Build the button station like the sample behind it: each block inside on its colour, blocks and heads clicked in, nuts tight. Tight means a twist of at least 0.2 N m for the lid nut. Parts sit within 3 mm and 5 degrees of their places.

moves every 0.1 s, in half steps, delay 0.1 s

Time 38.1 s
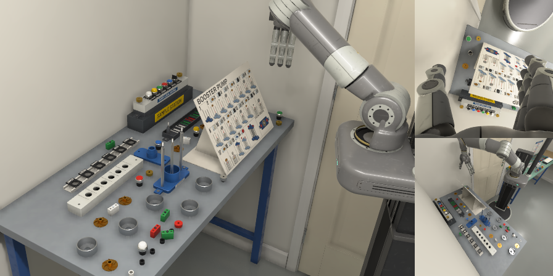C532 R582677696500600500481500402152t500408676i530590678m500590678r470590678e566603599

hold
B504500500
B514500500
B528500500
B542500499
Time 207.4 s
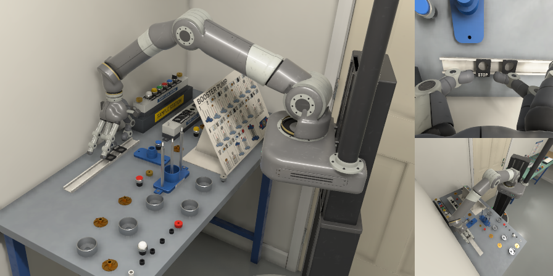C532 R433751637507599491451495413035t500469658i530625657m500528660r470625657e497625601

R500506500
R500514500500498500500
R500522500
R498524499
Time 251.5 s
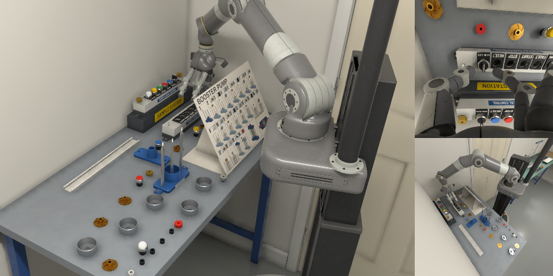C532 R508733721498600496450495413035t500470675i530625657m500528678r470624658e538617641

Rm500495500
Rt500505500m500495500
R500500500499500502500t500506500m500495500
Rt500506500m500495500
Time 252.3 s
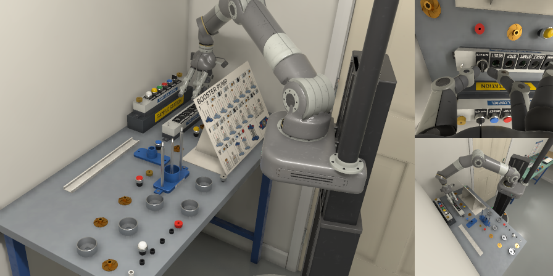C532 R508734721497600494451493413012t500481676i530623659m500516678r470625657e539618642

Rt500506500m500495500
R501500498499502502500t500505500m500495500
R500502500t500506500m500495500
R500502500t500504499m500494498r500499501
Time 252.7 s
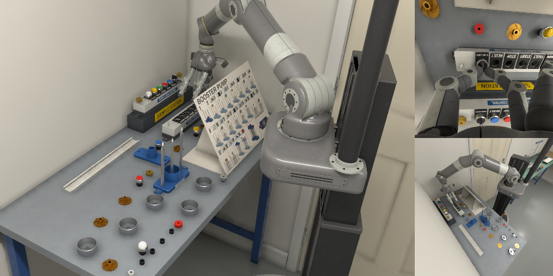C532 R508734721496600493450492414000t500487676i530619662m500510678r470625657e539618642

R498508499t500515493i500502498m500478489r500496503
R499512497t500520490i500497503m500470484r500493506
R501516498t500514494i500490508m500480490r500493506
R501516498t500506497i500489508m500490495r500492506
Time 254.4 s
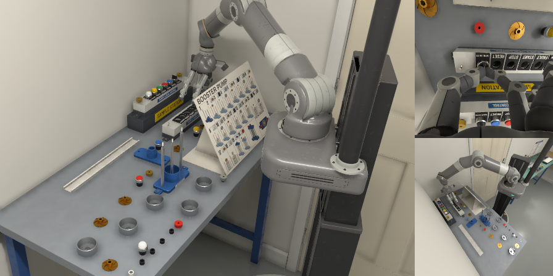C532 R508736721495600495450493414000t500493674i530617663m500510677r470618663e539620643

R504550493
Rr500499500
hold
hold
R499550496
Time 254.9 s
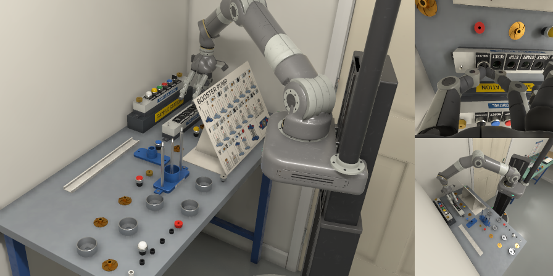C532 R508737721495600495450493414000t500493674i530617662m500510677r470618662e539620643

R495550494
R497550491
R500550485
R505550485
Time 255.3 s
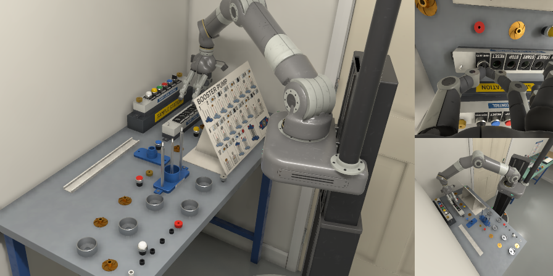C532 R508737721495600495450493414000t500493674i530617662m500510677r470617662e539620643

R509550486
R511550491
R512548495
R511548499
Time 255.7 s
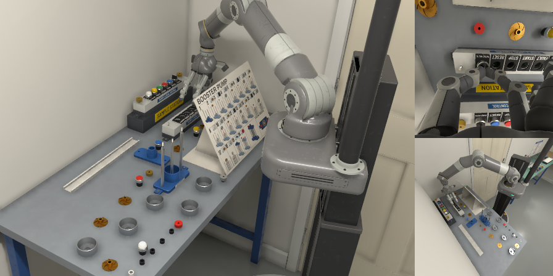C532 R508737720494600495450493414000t500493674i530617662m500510676r470617662e540619643

R505548504
R501548503
R497548501
R501548496
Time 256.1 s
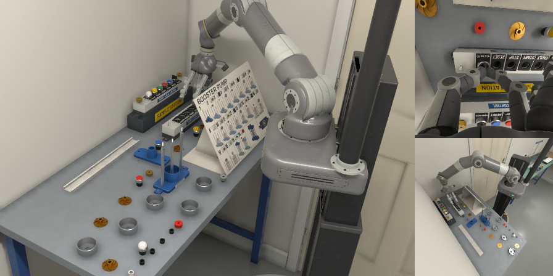C532 R508737721494600494450492414000t500494673i530617662m500511677r470617662e540621644

R505548491
hold
hold
R498548493
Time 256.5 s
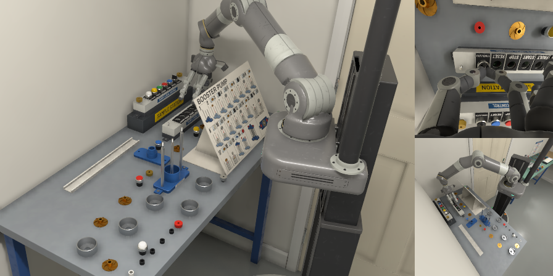C532 R508737721494600495450493414000t500494673i530617662m500511677r470617662e540620644

R494548494
R495548488
R499548483497498497500
R505548483
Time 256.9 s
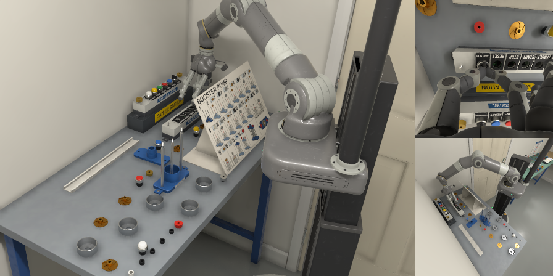C532 R508737721495600495450493414000t500493674i530617662m500510676r470617662e539620643

R512548483
R514548490
R514548496
R512548502
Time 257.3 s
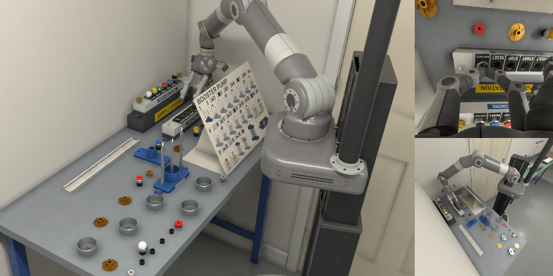C532 R508737720495600495451493413000t500492674i530617662m500510677r470617662e540619643

R508548507
R502548507
R496548505
R501548498
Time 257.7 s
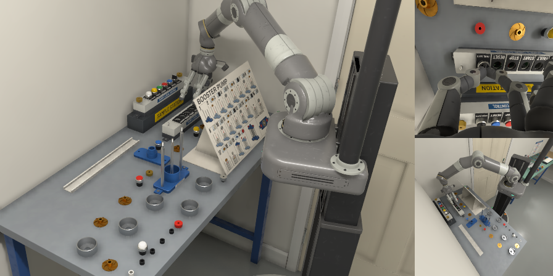C532 R508737721495600494451492413000t500494673i530617662m500512677r470617662e540621644

R504548489
R505548489
hold
hold
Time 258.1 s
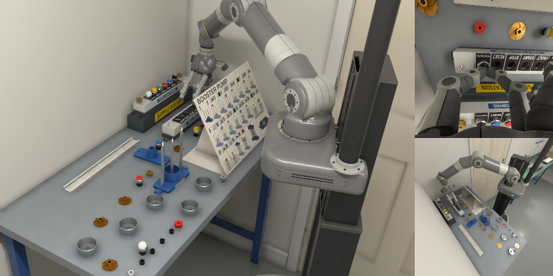C532 R508737721495600494451493413000t500493673i530617662m500511677r470617662e540621644

R503528497m500495499
R500512500t500501500m500499500
R500508500t500499500m500502500e490506497
R500506500t500497500m500503500
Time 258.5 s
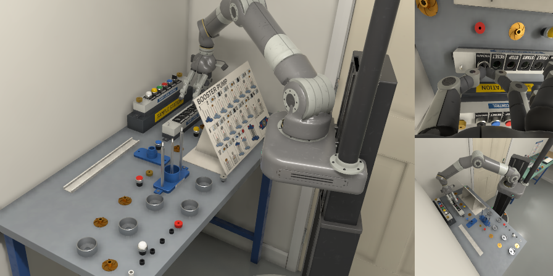C532 R508736721496600493451492413000t500493674i530617662m500511677r470617662e540621644

R499504497t500495500m500504500
Rt500487501i500502499m500509501r500502499
Rt500479502i500505497m500512501r500504497
Rt500477502i500505496m500509501r500505496
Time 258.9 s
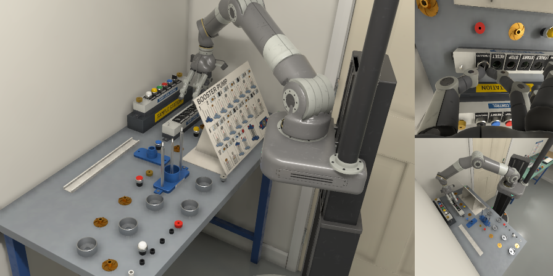C532 R508736721496600493451492413004t500489673i530618662m500516677r470618662e539621643

R500498500t500487501i500504497r500504496
R502494501t500497501r500503497
R502488501i500502498r500502498
R500482500
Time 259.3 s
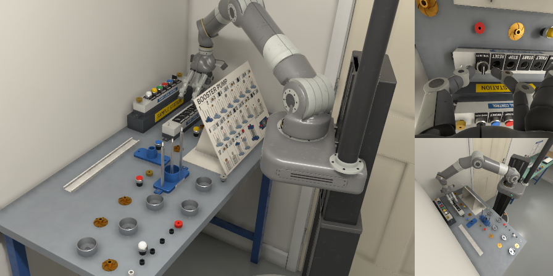C532 R508736721496600493451492413031t500470676i530624658m500525678r470623658e539620643

R500476500
R500474500r500501500
R500484500
R500496500
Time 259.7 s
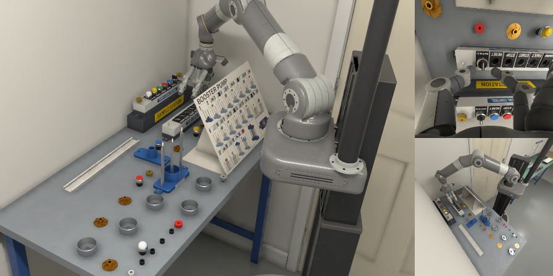C532 R508731721496600493451492413030t500472676i530624657m500525678r470625656e539618642

hold
hold
R501502496t500505500m500496500
R501506496500502500500m500495500
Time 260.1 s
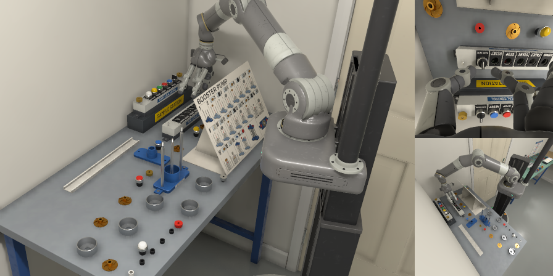C532 R508731721496600493451492413029t500472676i530624657m500525678r470625657e539617642

R501508498t500505500m500495500
R501508498t500505500m500495500
R500506500t500505500m500495500
R500506500t500505500m500495500
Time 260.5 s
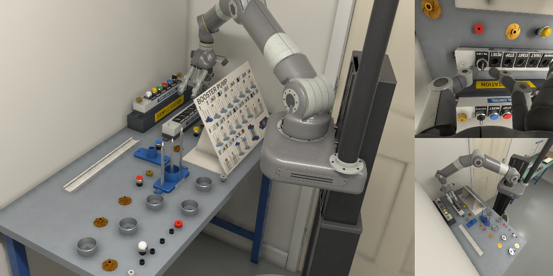C532 R508732721496600493450492414019t500477676i530625657m500520678r470625657e539618642

Rt500505500m500495500
R500504500t500505500m500495500
R500504500t500505500m500495500
R500506500t500505500m500495500
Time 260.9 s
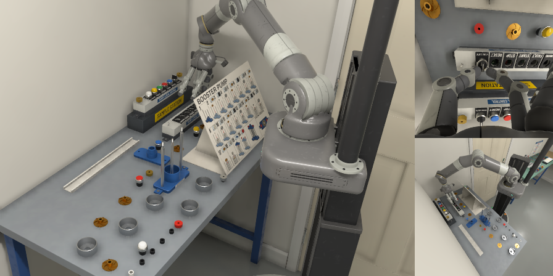C532 R508733721496600493450492414007t500483676i530625657m500514678r470625657e539618642

R500508500t500505500m500495500
R501510498t500505500m500496500
R501512498t500508496i500498502m500487494r500498501
R501514498t500521489i500494505m500469482r500496504
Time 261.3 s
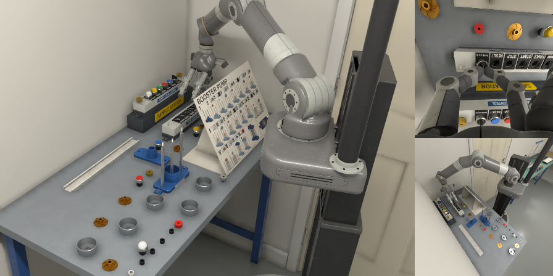C532 R508735721496600493450492414000t500488676i530625657m500509679r470625657e539619643

R501518498t500516492i500493506m500475487r500493506
R501524498t500511495i500492506m500481491r500492506
R501530498t500507497i500492506m500487494r500492506
R501536496t500504499i500493505m500492497r500496503
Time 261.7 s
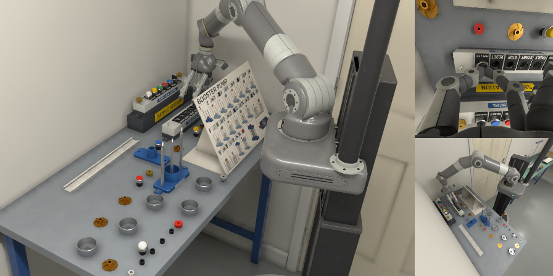C532 R508736720496600494450493414000t500490675i530618663m500508677r470618663e539620643

R501542496i500499501
R502546494i500502498m500492498r500501499
R502550494i500504497r500502498
R502552494r500503498
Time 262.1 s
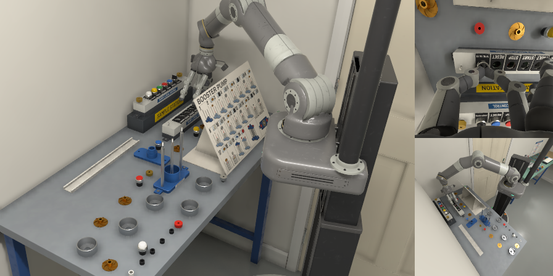C532 R508737721495600495450493414000t500491674i530614666m500509676r470614665e539620643

hold
R499544491
hold
Ri500501499r500501499
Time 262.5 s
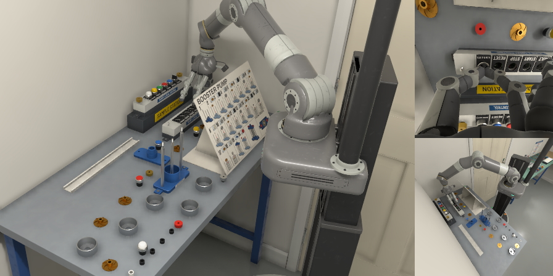C532 R509738721495600495450493414000t500491674i530616663m500509676r470617663e539621644

R499542491t500502500m500493499
R499532491t500501500i500501500m500498500
R499518491t500499500i500499501m500501500r500500501
R499502491t500498500m500502500
R499486491t500497500m500504500
R496472486t500496500m500505500
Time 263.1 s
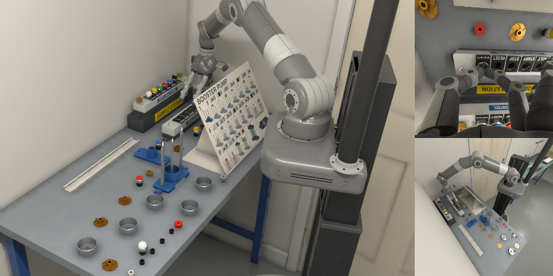C532 R509737721496600494450493414000t500489674i530616664m500509676r470619662e539620643

R489462480t500486500i500505496m500513501r500504497
R475470459t500482501i500507495m500517502r500505496
R462484434i500507494r500505495
R451500409t500490501r500505496e467452450
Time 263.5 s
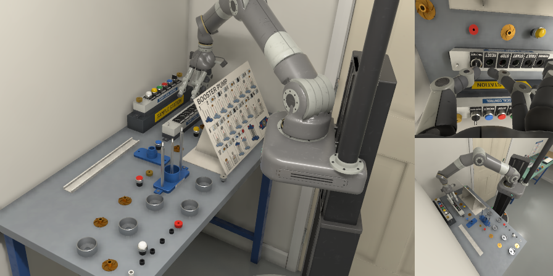C532 R506731715496600493450492414019t500478675i530620661m500521677r470619662e538613639

R444508397500504500500i500503498m500504500r500504496
R444512397499524497500m500502500
R447512402497548497500r500505496
R453512410497564497500r500503497
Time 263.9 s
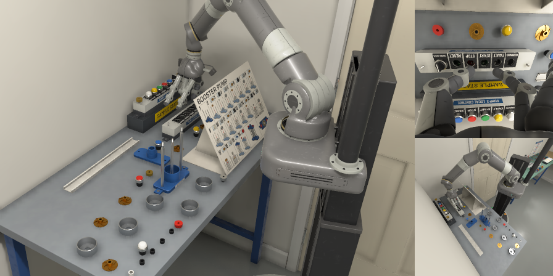C532 R494732694496600494443493418037t500469676i530624657m500529678r470621661e531603627

R455510417497572497500r500504496
R456510419495576496500r500502498e450492438
R455510421495576496500
R456512419495574496500
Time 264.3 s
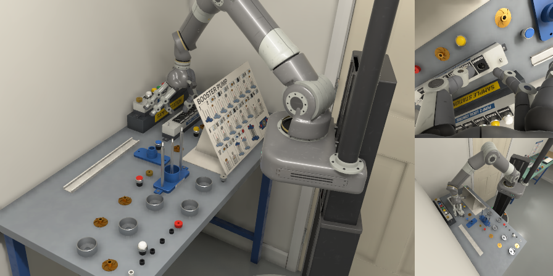C532 R484734675495600494409493458037t500469676i530624657m500529678r470624657e521599614

R458514420494574498500
R460518425494570498500
R464524432496564499500
R470530442496554499500
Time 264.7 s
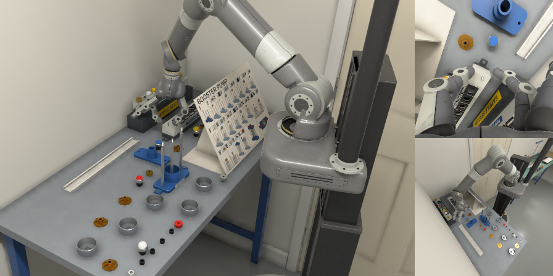C532 R475737658494600493401494513037t500469676i530624657m500529678r470625656e513599601

R475532452496542501500
R481528467497530501500
R488520477497522501500
R493510487
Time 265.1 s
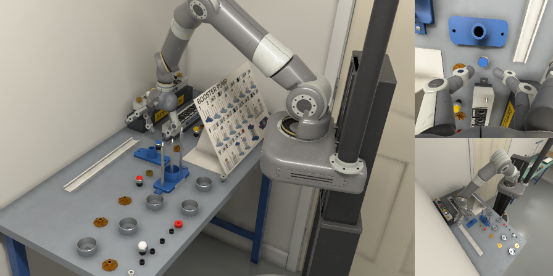C532 R469744648492599494411496546037t500469676i530624657m500529678r470625657e507601594

R499502496500502500500
hold
hold
R499508502
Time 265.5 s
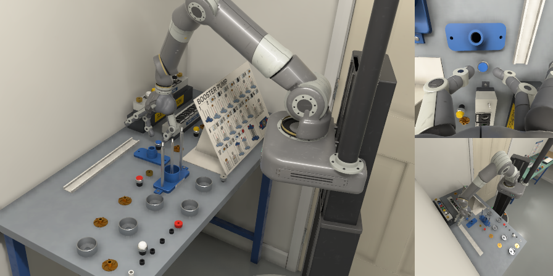C532 R468745646491599494414496550037t500469676i530624657m500529678r470625657e506602593

R499518502e491512501
R500524500e489516503
R500526500
R502522501
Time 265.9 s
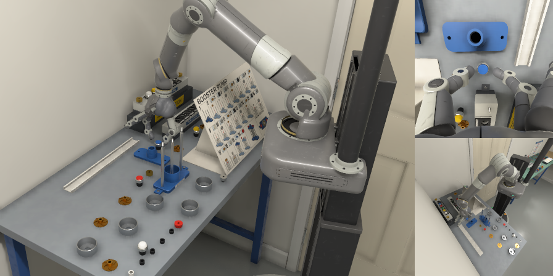C532 R468749646491599493414496550037t500469676i530624657m500529678r470625657e505604594

R502518501
R500512500
hold
hold
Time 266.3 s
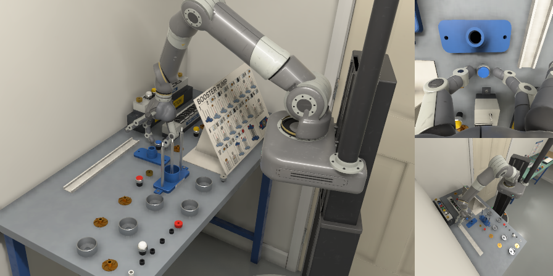C532 R468752646491599493414496550037t500469676i530624657m500529678r470625657e504607595

R500500500
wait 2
Rt500504500m500496500
Rt500505500m500495500
hold
Rt500505500m500495500
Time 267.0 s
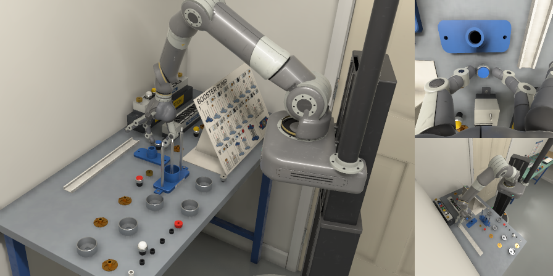C532 R468752646491599494414496550032t500471676i530624657m500526678r470625657e504607595

Rt500505500m500495500
Rm500495500
Rt500501499m500497499r500499501
Rt500504498i500496504m500492497r500495504
Rt500508497i500493506m500486495r500493506
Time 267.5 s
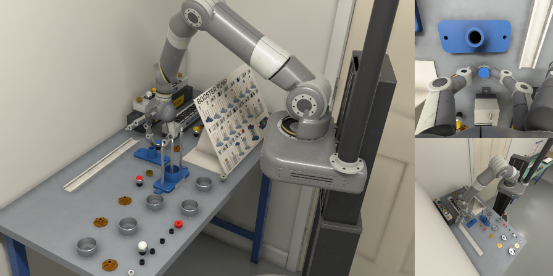C532 R468752646491599494414496550024t500475676i530624657m500523678r470625657e504607595

Rt500509497i500493506m500486495r500493506
R500496500t500510497i500492506r500492506
R502482501i500492506r500492506
R506464502500502500500i500492506r500492506
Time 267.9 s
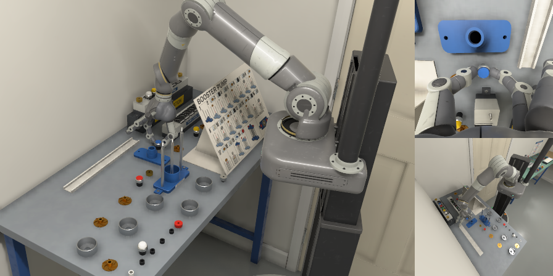C532 R468752646491599494414496550022t500475675i530617663m500521678r470617663e504607595

R529454507500508500500i500492505r500492505
R555450517500514500500i500492505m500486495r500492505
R571446541500522500500i500493504r500492505
R575446567500530500500i500493504r500492505
